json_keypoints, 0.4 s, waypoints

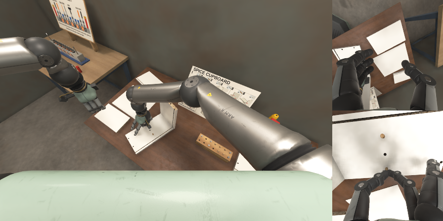R 478 135 48, 1 -1 -100, -58 81 -2, 0, tips 0 -6 142, 23 91 139, 0 4 147, -23 91 139. L 494 357 277, 23 9 -97, 87 44 24, 66, tips 0 42 145, 23 -41 147, 0 -41 147, -23 -41 147. Base. Head 0 57. Camera 122 1 775, 54 0 -84, 0 -100 0
{"right": {"points": [477.5, 137.1, 167.5, 484.3, 127.3, 47.7, 472.7, 143.6, 47.4], "thumb": [0.0, -5.6, 141.7], "index": [23.0, 90.6, 138.8], "middle": [0.0, 4.0, 146.6], "ring": [-23.0, 90.7, 138.7]}, "left": {"points": [467.0, 346.6, 393.9, 531.3, 375.8, 287.8, 457.0, 338.0, 267.1], "thumb": [0.0, 42.4, 145.0], "index": [23.0, -41.2, 147.2], "middle": [0.0, -41.2, 147.1], "ring": [-23.0, -41.1, 146.9]}, "base": [0.0, 0.0, 0.000], "head": [0.001, 1.000]}

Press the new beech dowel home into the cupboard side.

{"right": {"points": [474.9, 139.7, 159.0, 480.5, 131.0, 39.0, 468.9, 147.3, 39.0], "thumb": [0.0, -0.2, 140.9], "index": [23.0, 90.6, 137.8], "middle": [0.0, -12.0, 138.7], "ring": [-23.0, 90.7, 137.7]}, "left": {"points": [468.0, 347.4, 393.5, 558.4, 389.8, 294.6, 431.9, 325.6, 259.5], "thumb": [0.0, 101.4, 126.6], "index": [23.0, -101.5, 129.0], "middle": [0.0, -101.6, 128.9], "ring": [-23.0, -101.5, 128.7]}}
